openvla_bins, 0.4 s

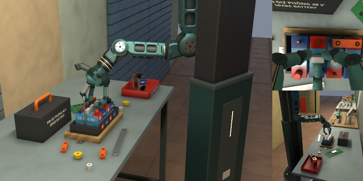R -180 43 1456, -30 85 44, 70 -12 70, 23, tips 0 -20 151, 15 9 151, -19 11 152. Base. Camera 1450, 0 -94 -35

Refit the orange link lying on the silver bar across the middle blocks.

127 111 122 123 135 117 60 128 128 128 128 128 128 128 128 128 128 128 128
